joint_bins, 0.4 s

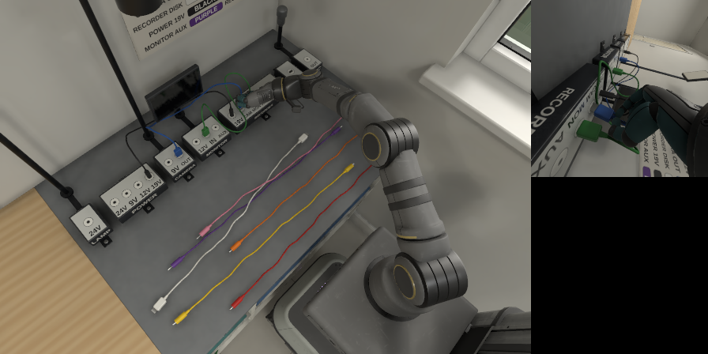R joints 29 63 10 59 -103 -57 3, 700 -91 879, 84 7 -53, 2 99 17, 0, tips 14 30 91, 16 44 93, 6 38 52. Torso joints 493. Base. Camera 213 326 1655, 29 -34 -90, -69 -72 5

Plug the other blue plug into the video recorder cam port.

128 121 130 144 132 139 103 2 130 135 122 130 122 121 128 128 128 128 128 128 128
